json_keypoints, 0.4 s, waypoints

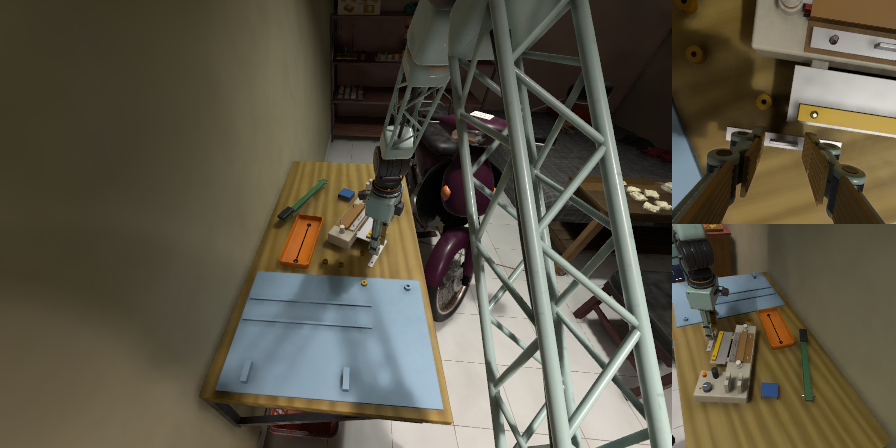R 741 122 48, 0 0 -100, 91 -41 0, 46. Camera 63 217 760, 73 6 -68, 9 -100 0
{"arm": {"points": [741.1, 121.9, 168.4, 710.5, 135.6, 48.5, 770.8, 108.5, 48.3]}}

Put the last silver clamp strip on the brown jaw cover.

{"arm": {"points": [740.9, 121.8, 151.8, 710.8, 135.6, 31.8, 771.1, 108.5, 31.8]}}
